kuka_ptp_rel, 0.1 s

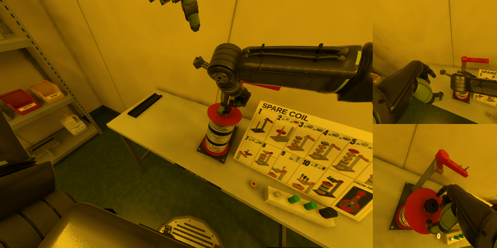R joints 115 10 -101 91 80 -97 110, 504 -14 267, -1 0 -100, 85 -53 -1, 47, tips 15 7 118, 15 95 119, 6 44 74, -10 40 66, -21 39 59. L joints 147 35 -80 103 102 -104 101, 360 97 549, 22 -30 -93, -90 -42 -8, 29, tips 15 -16 125, 15 -77 125, 6 -43 74, -10 -41 66, -21 -39 60. Torso joints 339. Base. Head 17 45. Camera 100 23 569, 67 21 -71, 30 -95 0

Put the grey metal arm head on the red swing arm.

R: PTP_REL {A1 0.16, A2 1.64, A3 0.03, A4 1.71, A5 -0.82, A6 2.55, A7 -3.53}
R: GRIP(43.8)
R: SET_index({index_x 0.5, index_y -2.7, index_z 0.1})
L: PTP_REL {A1 0.02, A2 -0.21, A3 -0.02, A4 -0.18, A5 -0.02, A6 -0.02, A7 -0.01}
L: GRIP(29.2)
